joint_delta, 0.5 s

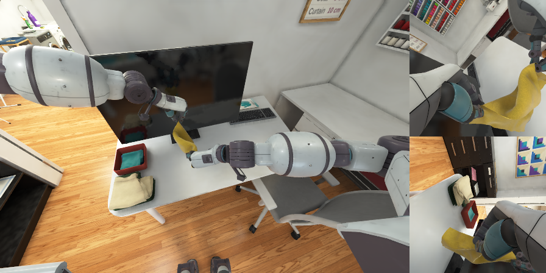R joints 65 55 -89 137 23 -38 -17, 474 -9 536, 73 14 -67, -20 98 -1, 0, tips 17 57 150, 26 66 153, 6 70 154. L joints 117 46 -124 115 84 -25 -12, 631 76 629, 32 2 -95, -22 98 -5, 0, tips 21 -49 154, 29 -63 155, 9 -62 155. Torso joints 570. Base. Head -5 48. Camera 103 -7 1073, 67 -6 -74, -9 -100 0

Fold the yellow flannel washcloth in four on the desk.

R465492514501443492520500t508525488i503481491m501490495 L512496496508477482502500t505463482i499526488m499513493 B500500500
